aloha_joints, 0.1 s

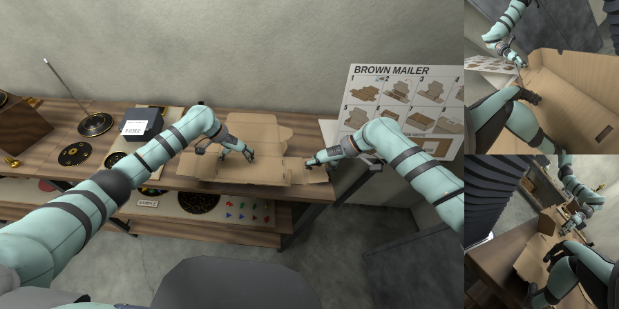R joints 39 47 -36 77 120 -88 -48, 474 -236 17, 0 2 -100, -2 100 2, 28, tips 14 10 92, 13 66 91, 5 37 62. L joints 46 22 -37 72 97 -83 -32, 494 36 13, 1 -3 -100, -1 100 -3, 81, tips 13 9 102, 18 -90 104, 4 -89 105. Torso joints 308. Base. Head 6 50. Camera 98 4 579, 59 7 -80, 10 -99 -1
[0.803, 0.376, -0.642, 1.256, 1.688, -1.457, -0.556, 1.00, 0.013, 0.009, 0.102, 0.018, -0.090, 0.104, 0.004, -0.089, 0.105, 0.678, 0.824, -0.629, 1.348, 2.096, -1.529, -0.839, 0.35, 0.014, 0.010, 0.092, 0.013, 0.066, 0.091, 0.005, 0.037, 0.062, 0.308, 0.000, 0.000, 0.000, 0.105, 0.872]

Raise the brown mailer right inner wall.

[0.806, 0.365, -0.657, 1.221, 1.674, -1.463, -0.567, 0.88, 0.014, 0.006, 0.103, 0.018, -0.090, 0.104, 0.006, -0.076, 0.108, 0.752, 0.853, -0.721, 1.439, 2.019, -1.517, -0.688, 0.17, 0.013, 0.015, 0.090, 0.013, 0.065, 0.091, 0.005, 0.036, 0.062, 0.307, 0.000, 0.000, 0.000, 0.104, 0.872]
